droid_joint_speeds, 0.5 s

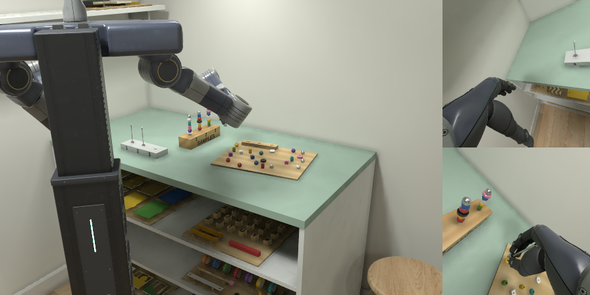R joints 66 57 -73 78 25 -72 45, 550 -480 130, -3 -6 -100, 78 -63 2, 6, tips 15 36 124, 24 58 125, 6 57 125, -10 42 58, -22 41 52. L joints -44 41 52 112 -24 -98 -24, 495 182 218, 0 0 -100, -100 0 0, 96, tips 15 12 123, 21 -106 124, 4 -106 125, -13 -107 122, -28 -104 102. Torso joints 633. Base. Camera -1185 -183 683, 92 -15 -36, -17 -99 -2

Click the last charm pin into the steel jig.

[-0.24, 0.06, -0.02, 0.28, -0.09, -0.46, 0.33, 1.00, 0.000, 0.000, 0.000, 0.000, 0.000, 0.000, 0.000, 0.000, 0.000, 0.000, 0.000, 0.000, 0.000, 0.000, 0.000, 0.00, -0.01, 0.00, 0.00, 0.00, 0.00, 0.00, 0.00, 0.000, 0.000, 0.000, 0.000, 0.000, 0.000, 0.000, 0.000, 0.000, 0.000, 0.000, 0.000, 0.000, 0.000, 0.000, 0.002, 0.000, 0.000, 0.000]
